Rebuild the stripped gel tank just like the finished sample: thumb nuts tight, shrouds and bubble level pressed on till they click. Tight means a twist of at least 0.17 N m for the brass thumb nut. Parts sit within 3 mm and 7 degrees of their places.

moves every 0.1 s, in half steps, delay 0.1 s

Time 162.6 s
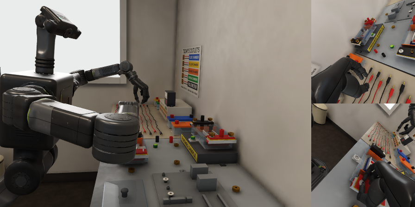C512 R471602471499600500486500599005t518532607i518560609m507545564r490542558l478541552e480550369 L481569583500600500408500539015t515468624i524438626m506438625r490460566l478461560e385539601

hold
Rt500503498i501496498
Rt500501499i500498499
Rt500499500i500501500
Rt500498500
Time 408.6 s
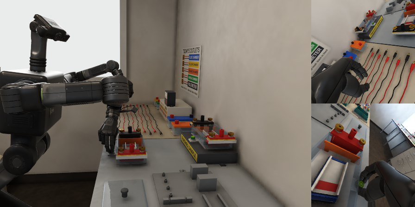C512 R454610499500600500487500401015t515531624i523562625m507562626r490541561l478540555e465536454 L455569617500600500408500539016t515469625i524438626m506438625r490459566l479461559e361545637

R498484499
R498486499r500501499
R499490498
R499494498
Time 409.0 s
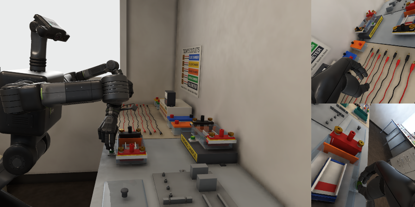C512 R454607499500600500487500401007t516537623i523559625m507559625r490541561l478540555e465535454 L455569617500600500408500539016t515469625i524438626m506438625r490459566l479461559e361545637

Rt499497502i501501501m500500501r500499505l501499505
Rt499498501m499500500l501499504
Rt500501500i500499500m500498500r500499502l501500502
R499494498t500496500i500502500m500504500r500500502l500500501
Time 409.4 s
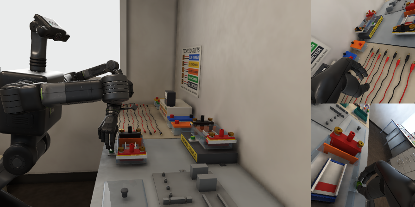C512 R454607499500600500487500401009t515535624i524560625m506559625r490541564l479539558e465535454 L455569617500600500408500539016t515469625i524438626m506438625r490459566l479461559e361545637

R499470496t500490500i500508500m500510500
R502442491500502500500t500485500i500512500m500514500
R507418473500510500500t500489500i500510500e492434469
R513412451500520500500e486416448
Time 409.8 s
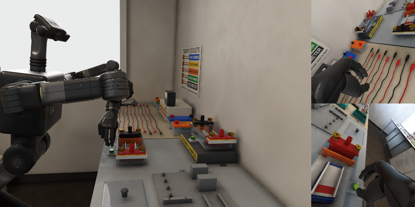C512 R454600498500600500486500401028t515525624i524569625m506569625r490540566l479539559e465532452 L455569617500600500408500539016t515469625i524438626m506438625r490459566l479461559e361545637

R521434424500532500500e486434425
R525466408500540500500e482450412
R530492396500544500500e482470403
R532496398500544500500e480482404
